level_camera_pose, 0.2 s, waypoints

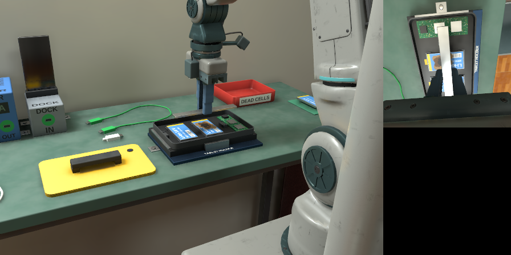R 34 323 837, 0 100 1, 43 1 -90, 17. Base. Camera 409, 1 41 91, 100 -1 0
R508581459500600501543501410017 B500500500

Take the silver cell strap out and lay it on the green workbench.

R522580464500600501543501410000
